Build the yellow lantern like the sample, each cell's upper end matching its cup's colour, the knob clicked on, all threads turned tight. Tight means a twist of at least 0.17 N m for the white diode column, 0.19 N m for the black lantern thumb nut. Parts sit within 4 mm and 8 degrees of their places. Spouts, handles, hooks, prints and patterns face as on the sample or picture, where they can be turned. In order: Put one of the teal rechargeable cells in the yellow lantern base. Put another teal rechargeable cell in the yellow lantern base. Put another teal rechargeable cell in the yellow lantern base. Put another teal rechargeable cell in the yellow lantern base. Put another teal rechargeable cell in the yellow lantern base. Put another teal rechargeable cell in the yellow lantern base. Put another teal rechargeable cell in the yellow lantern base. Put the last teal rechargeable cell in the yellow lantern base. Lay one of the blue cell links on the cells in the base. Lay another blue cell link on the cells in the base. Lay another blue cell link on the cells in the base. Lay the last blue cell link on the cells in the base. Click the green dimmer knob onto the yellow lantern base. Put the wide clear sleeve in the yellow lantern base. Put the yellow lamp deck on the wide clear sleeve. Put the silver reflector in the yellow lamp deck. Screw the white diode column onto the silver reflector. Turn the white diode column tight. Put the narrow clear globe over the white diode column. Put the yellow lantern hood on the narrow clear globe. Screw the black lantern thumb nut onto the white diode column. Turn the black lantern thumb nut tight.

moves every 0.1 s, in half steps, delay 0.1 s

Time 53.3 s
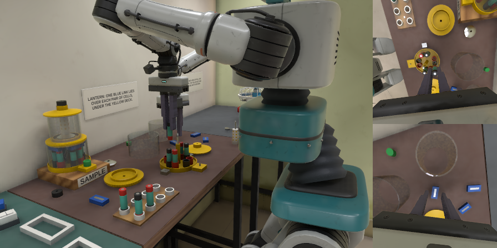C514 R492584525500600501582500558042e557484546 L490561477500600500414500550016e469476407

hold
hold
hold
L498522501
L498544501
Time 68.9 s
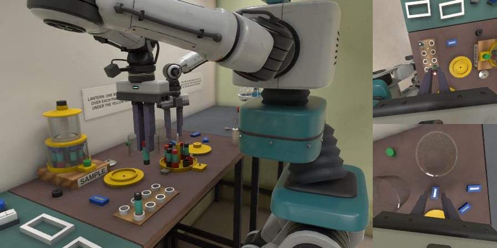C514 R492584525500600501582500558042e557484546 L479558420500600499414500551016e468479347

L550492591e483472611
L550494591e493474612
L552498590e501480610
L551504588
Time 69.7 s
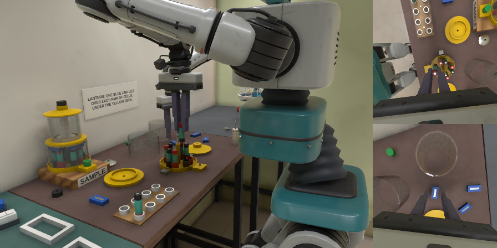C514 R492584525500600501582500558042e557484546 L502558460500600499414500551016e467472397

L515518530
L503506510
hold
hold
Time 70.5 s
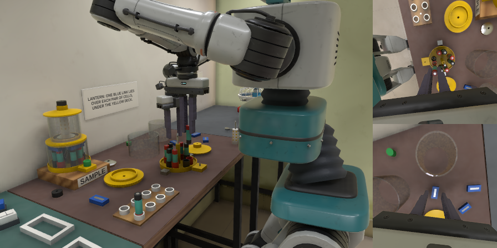C514 R492584525500600501582500558042e557484546 L506563467500600500414500551016e468475406

L500554500
L500544500
L500534500e501512509
L500530500
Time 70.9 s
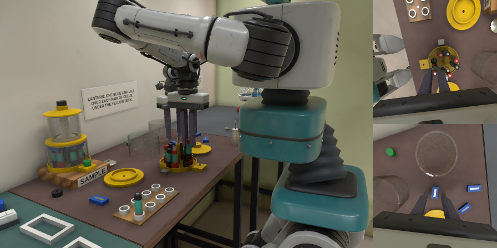C514 R492584525500600501582500558042e557484546 L506575467500600500414500551016e468481408

L500528500
L500518500
hold
hold
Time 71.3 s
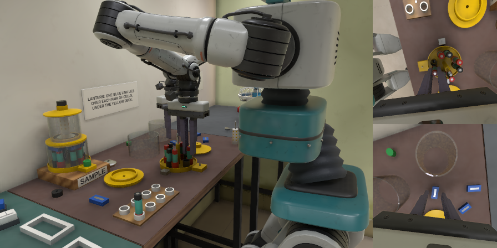C514 R492584525500600501582500558042e557484546 L506580467500600500414500551016e468484410

L498500501500498500513
hold
hold
hold
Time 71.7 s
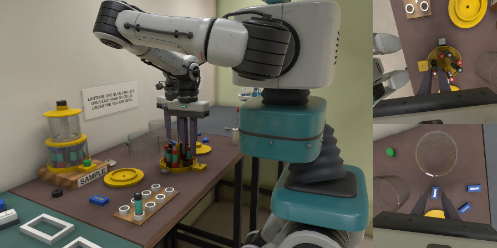C514 R492584525500600501582500558042e557484546 L506580467500600500413500550028e468484410

L500486500
L500458500
L499430494
L495414484
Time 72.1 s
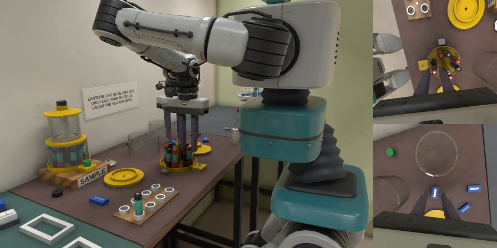C514 R492584525500600500582500558042e557484546 L506576467500600500413500550029e468481409

L487416466
L478432441
L469452423e488472412
L466470413e490482402
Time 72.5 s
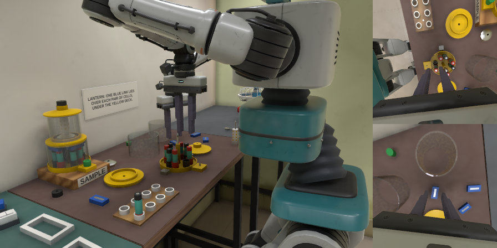C514 R492584525500600500582500558042e557484546 L503559460500600501413500550029e466472396

L463484408e493494396
L464496405e495508392
L462504406e502518391
L462510406
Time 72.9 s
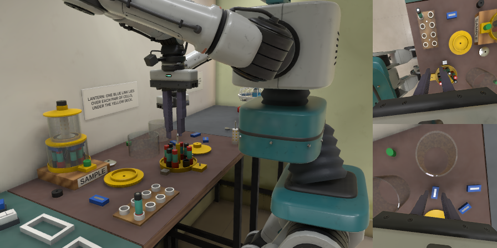C514 R492584525500600500582500558042e557484546 L495554440500600501413500550029e464471372

L462514406
L462518406
L463522408
L464526410
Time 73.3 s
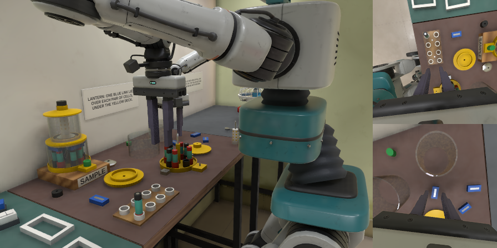C514 R492584525500600500582500558042e557484546 L487557419500600501413500550029e468479346

L465534412
L466540413
L469544426
L477548444
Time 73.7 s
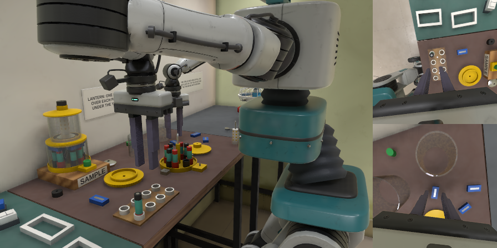C514 R492584525500600500582500558042e557484546 L479564399501600501413500550029e481491324

L485540467
L494518485
L498504497
hold
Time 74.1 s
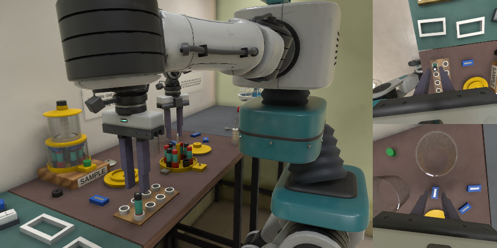C514 R492584525500600500582500558042e557484546 L476572391500600500413500550029e488496317

hold
hold
hold
hold
L500516500
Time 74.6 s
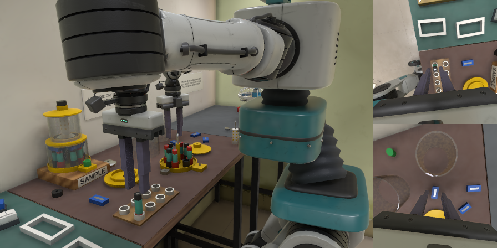C514 R492584525500600501582500558042e557484546 L476572391500600500413500550029e488496317

L498532501
L498536501
L498532501
L500522500
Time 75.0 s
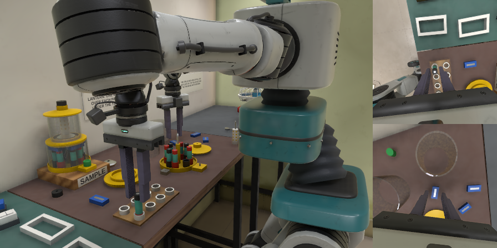C514 R492584525500600501582500558042e557484546 L476579391500600500413500550029e487497318

L500510500
hold
hold
L500500500500502500485
hold
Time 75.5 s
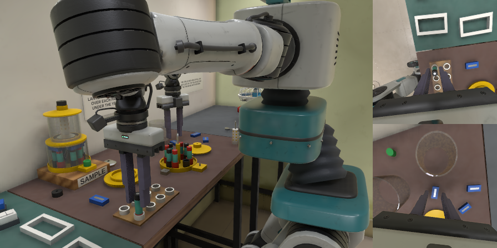C514 R492584525500600501582500558042e557484546 L476581391500600500413500550029e486497318

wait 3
L500500500500500500497
hold
hold
L500472500
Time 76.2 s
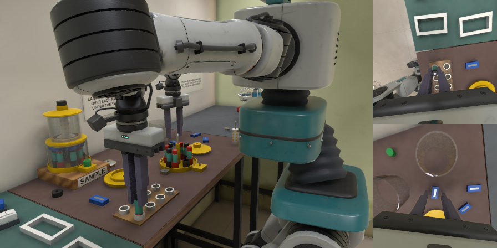C514 R492584525500600501582500558042e557484546 L476581391500600500414500551016e486497318

L502444503
L510432522e487476514
L518432543e466456533
L525440564e447446561
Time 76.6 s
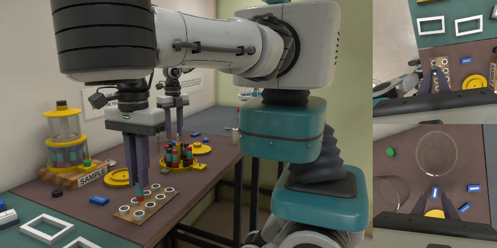C514 R492583525500600501582500558042e557484546 L477569394500600500414500551016e486495319

L531454577
L534468587
L533476589
L534482591
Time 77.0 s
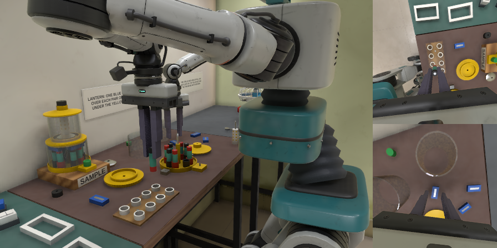C514 R492584525500600501582500558042e557484546 L484559412500600499414500551016e473483336

L535488593
L537492592e475466613
L537496592e485470610
L535498593
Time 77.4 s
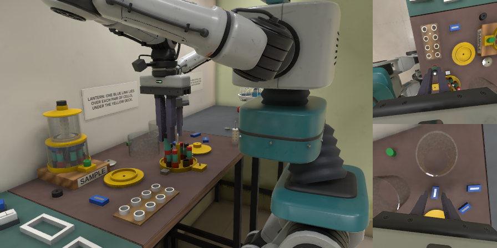C514 R492584525500600501582500558042e557484546 L492557432500600499414500551016e465474361

L535502593
L535506593
L535512588
L527520575
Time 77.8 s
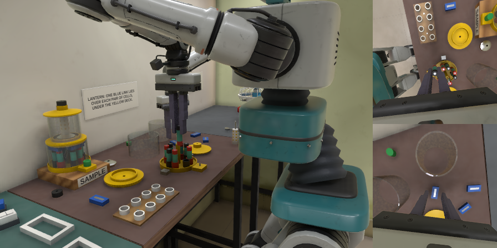C514 R492584525500600501582500558042e557484546 L500558452500600499414501551016e464472386

L520526555e514506561
L510518529e509502532
Le501502506
hold
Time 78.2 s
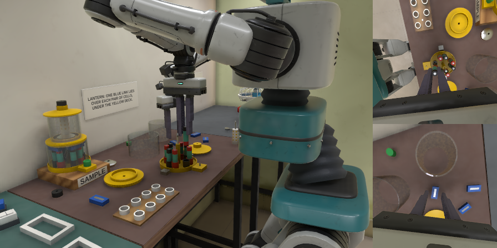C514 R492584525500600501582500558042e557484546 L504562463500600499414500551016e467473400

hold
L500522500
L500544500
L499554498
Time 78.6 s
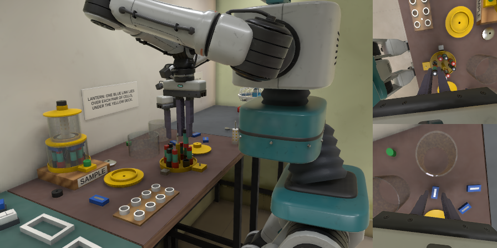C514 R492584525500600501582500558042e557484546 L504565462500600500414500551016e467475400

L498552501
L500544500501498502500
L500536500
L500530500
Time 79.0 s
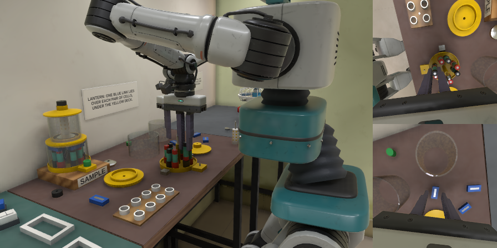C514 R492584525500600501582500558042e557484546 L504576462500600500413500550016e466480403

L500528500
L500516500
hold
hold
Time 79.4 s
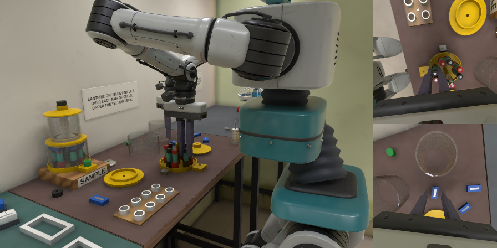C514 R492584525500600501582500558042e557484546 L504580462500600500413499550016e466484405

R502514499
R502526499
R502530499498500501500
R500528500
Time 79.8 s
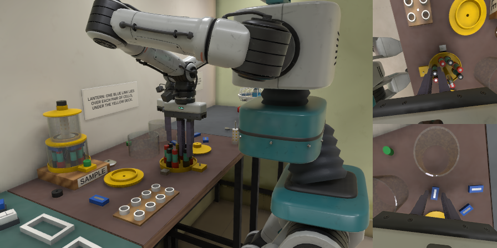C514 R492587525500600500582500558042e556486546 L504580462500600500413500550016e466484404

R501520502
R500508500
hold
R500502500
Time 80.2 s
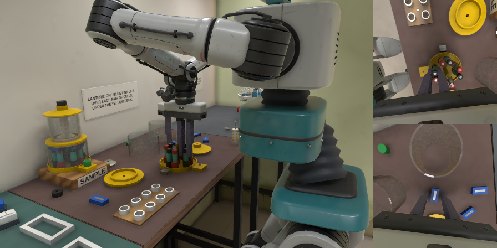C514 R492591525500600500582500558042e556488546 L504580462500600500413499550016e466484404

R500502500500500500479 L500502500500500500513
hold
hold
hold
hold
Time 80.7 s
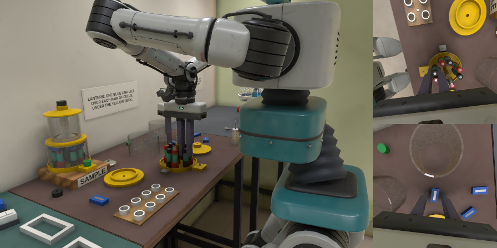C514 R493591525500600500582500558042e556488546 L504580462499600500413499550016e466484404

L500500500
hold
R500498500500500500497
hold
R500500500
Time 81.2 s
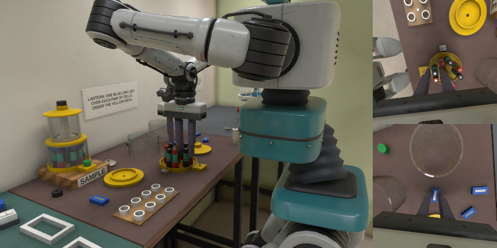C514 R493591525500600500582500558024e556488546 L504580462500600500413499550029e466484404

hold
L500496500
L500470500
L500440500
L500416500
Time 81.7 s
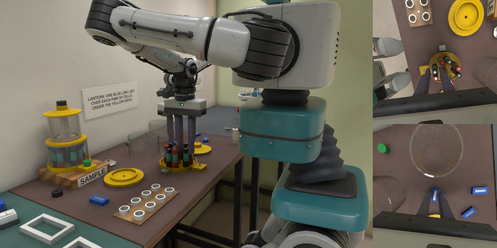C514 R492591525500600500582500558024e556488546 L504576462500600500413499550029e466482404

R499496498 L499408498499504498500e508450477
R500472496500496500500 L486420487499516498500
R502446487500490500500 L472438475498528501500
R507434464500486500500 L459456461498536501500
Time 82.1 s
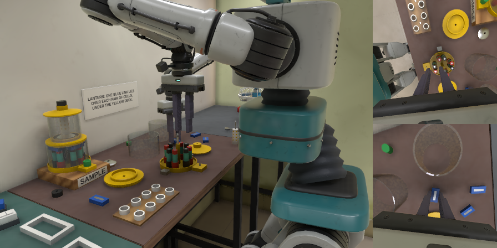C514 R493587525500600500580501560024e556487547 L501557460500600500418500557029e467473398

R512434437500480500500 L451468455500536500514
R516444419501478497500e490460483 L446478450500536500500
R518456411501478497500e482462476 L443484450498536501500
R518468407499478498500e479470475 L443490450498536501500
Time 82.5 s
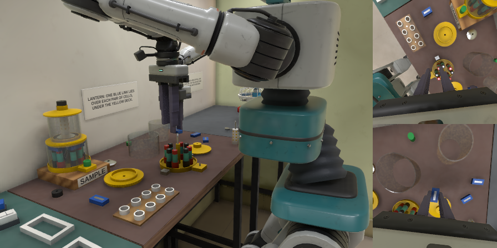C514 R495573510500600500570500571024e557479545 L490551450500600501437499578029e464472383

R518476404498478501500 L443494450498538501500
R519482401500478500500 L443498450500538500500
R518492404499480498500 L443500450500536500500
R515502418499482498500 L443504450498536501500
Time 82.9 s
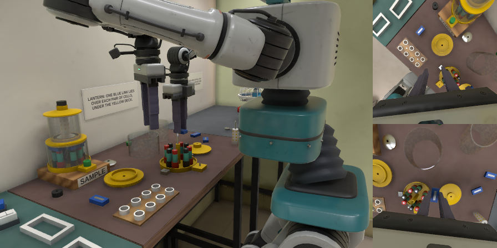C514 R500568488500600500557500582024e551473538 L478550439500600501461499592043e463476367

R512512437500486500500 L443508450498536501500e508516447
R508510465498492501500 L443514450498536501500e510516446
L444516451498536501500e510520450
L447522452498538501500e511524455
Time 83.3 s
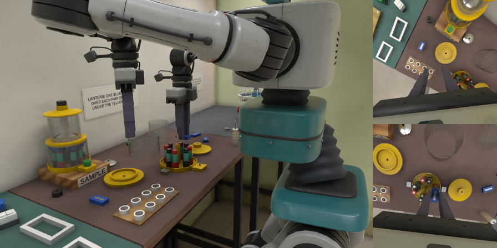C514 R502570477500600500550500587024e544473532 L465552428500600500488500599043e465481354

L448528454498538501500e511522459
L449536456500536500500e511522466
L453544458500536500500
L460552463498536501500
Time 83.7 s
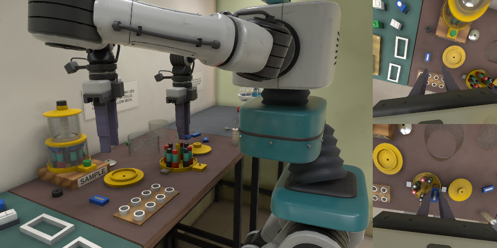C514 R502570477500600500550500587024e544473532 L454559418501600500516500599043e467486345

L467558471499536503500
L475566480501538502500
L484572488500534500500
L493570495500520500500
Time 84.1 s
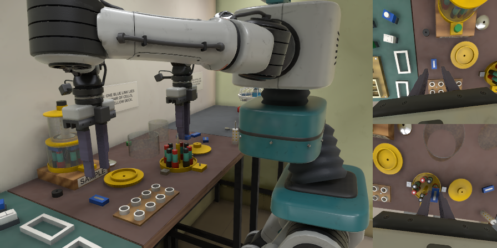C514 R502570477500600500550500587024e544473532 L447573412500600500543500590043e469492341

L500564500
L501538502
L500510500501500502500
hold
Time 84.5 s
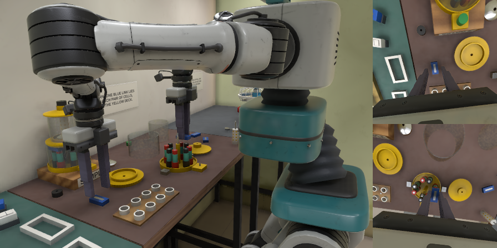C514 R502570477500600500550500587024e544473532 L447584411500600500548500588043e468496342

hold
R500512500 L498500501
R500524500
R500524500
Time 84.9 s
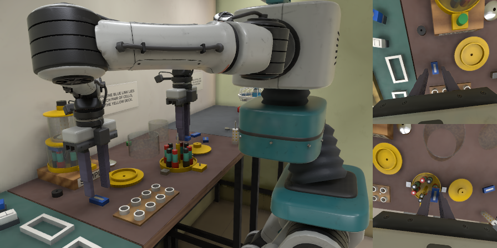C514 R502572477500600500550500587024e544474532 L447583411500600500548500588043e468496342

R500518500
R500510500
hold
hold
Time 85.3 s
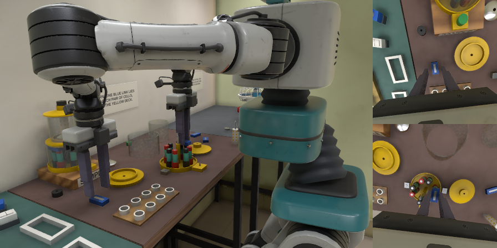C514 R502575477500600500550500587024e543476532 L447583411500600500548500588043e468496342

R500500500500500500506
hold
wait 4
R500496500
R500474500500502500500
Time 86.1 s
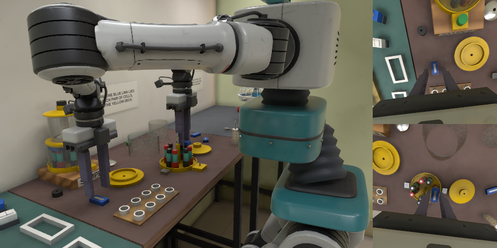C514 R502575477500600500550500587030e543476532 L447583411500600500548500588043e468496342

R500452504500504500500e513472499
R510452522500516500500e530468513
R519464545500526500500e544476528 Le499492503
R525482564499532498500e553486539
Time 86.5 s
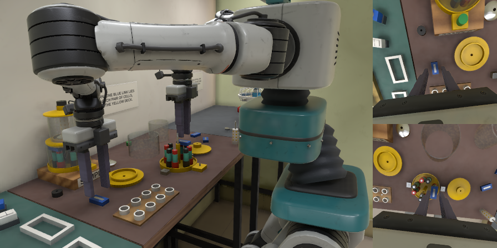C514 R503567479500600500555500583030e547471534 L447584411500600500548500588043e468497342

R531496570499536498513
R531506570500538500500
R530512573502536499500
R530514573502536499500
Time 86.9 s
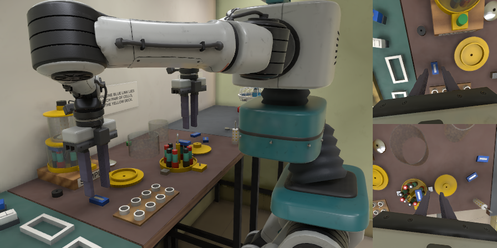C514 R509565494499600499575501566030e560469543 L447583411500600500548500588043e468495342

R529518571502536499500
R529520571502536499500
R529522571500536500500
R528526569500536500500e558534529
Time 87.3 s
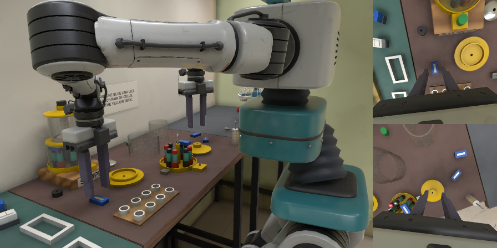C514 R515569510500600500591500543043e572473550 L447583411500600500548500588043e468495342

R529530566502536499500e558546529
R528534565502536499500e552548523
R524536562500536500500e546538515
R520542551500534500500e535542512
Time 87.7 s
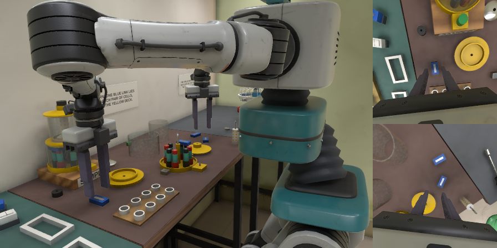C514 R522575525500600500599500516043e585482556 L447583411500600500548500588043e468495342

R517544537502528499500e521538509
R509530520502516499500
hold
hold
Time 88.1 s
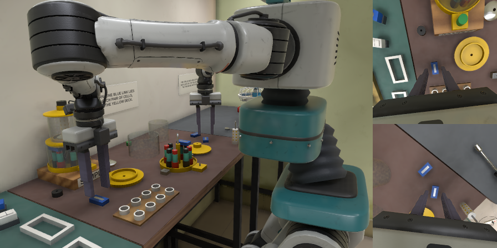C514 R525584534500600500600500495043e591489558 L447584411500600500548500588043e468495342

hold
hold
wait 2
R500512500
R500526500
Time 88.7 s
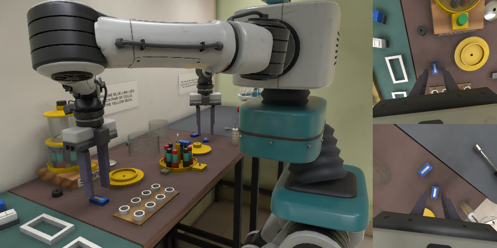C514 R525584534500600500600500495043e591489558 L447583411500600500548500588043e468495342

R500532500
R500528500
R500518500
R500508500
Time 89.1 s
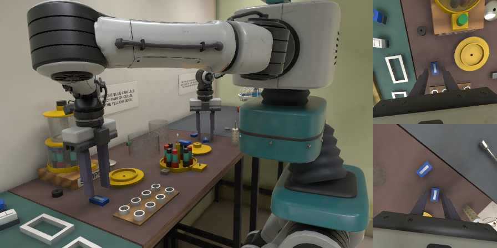C514 R525590534500600500600500495043e589491558 L447583411500600500548500588043e468495342

hold
hold
R500500500500502500478
hold
hold
